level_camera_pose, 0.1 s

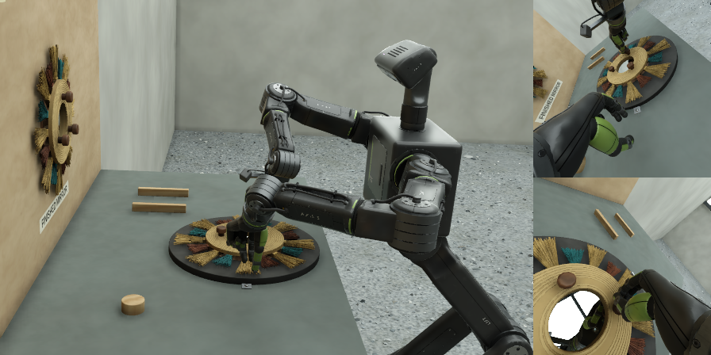R 8 679 1692, -2 100 1, -48 -2 88, 0, tips 30 55 116, 23 59 124, 5 59 124, -10 43 56, -22 42 51. L 4 638 1350, 0 100 0, 32 0 -95, 35, tips 16 -22 124, 23 -72 126, 7 -72 125, -10 -41 66, -21 -39 60. Base. Camera 1580, 2 31 95, 100 -6 0
R502670673498600501452498588000t500500500i500500500m500500500r500500500l500500500 L501660588500600500532500405035t500500500i500500500m500500500r500500500l500500500 B500500500

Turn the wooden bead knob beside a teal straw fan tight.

R503670672499600501452499588000t490491504i499498499m501497498r500499503l500499502 L501660588500600500532501405035i501500500
